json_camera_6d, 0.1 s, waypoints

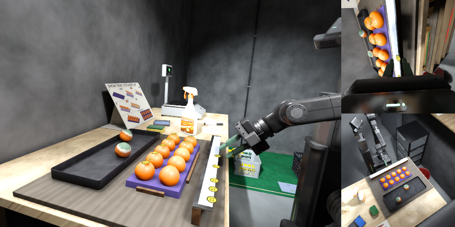R 188 127 624, -74 58 34, 60 80 -4, 24. Base. Camera 319, 5 -98 -19
{"arm": {"position": [0.188, 0.127, 0.624], "rotation": [0.292, -0.173, 0.941, 0.604, 0.796, -0.041], "gripper": 0.024}, "base": [0.000, 0.000, 0.000]}

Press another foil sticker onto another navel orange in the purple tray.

{"arm": {"position": [0.176, 0.136, 0.630], "rotation": [0.292, -0.173, 0.940, 0.605, 0.795, -0.042], "gripper": 0.024}, "base": [0.000, 0.000, 0.000]}
